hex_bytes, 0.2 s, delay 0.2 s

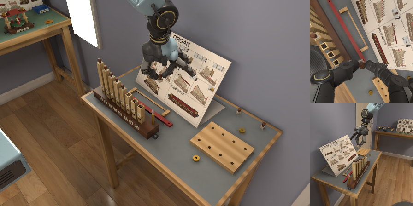R 16 547 743, 1 96 27, 97 -8 22, 11, tips 0 -17 176, 30 116 164, 0 18 178, -30 115 164. Camera 796, 0 68 73, 100 0 0

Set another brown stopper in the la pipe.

8766259178158067C7FFF800800800800800800800800800800800800
